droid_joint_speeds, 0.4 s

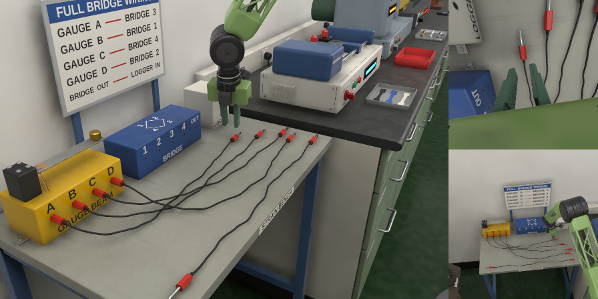R joints 12 51 98 -18 33 109, 870 -219 58, -4 -16 -99, -96 28 0, 25. Torso joints 685. Base. Camera 831 842 542, 5 -88 -47, -100 -5 0

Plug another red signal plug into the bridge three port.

[0.05, 0.04, 0.01, -0.02, -0.03, 0.08, 0.76, 0.000, 0.000, 0.000, 0.000]
